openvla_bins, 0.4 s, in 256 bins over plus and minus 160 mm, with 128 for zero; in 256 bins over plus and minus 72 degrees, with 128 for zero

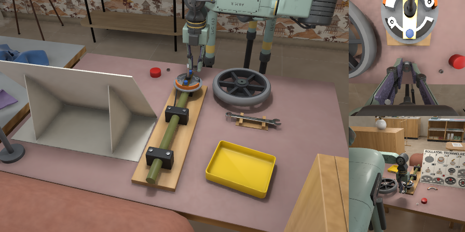R 78 -190 1099, 3 75 66, -97 -15 21, 20. Base. Camera 1459, -3 -75 -66

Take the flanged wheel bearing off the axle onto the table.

130 151 152 128 128 128 0 128 128 128
